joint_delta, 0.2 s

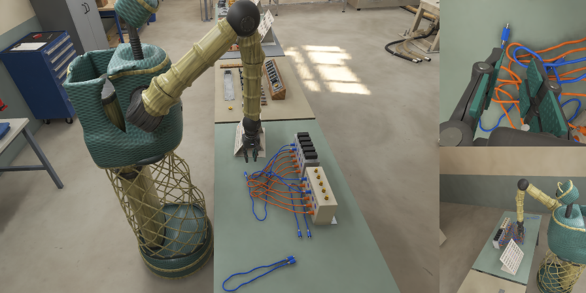R joints 133 -2 8 131 -37 -2 -48, 526 -142 155, 1 7 -100, 100 3 1, 31. Torso joints 835. Base. Camera 307 -1196 1141, 4 76 -65, 99 -10 -5

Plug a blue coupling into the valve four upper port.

R465442494492514539516495 B500500500
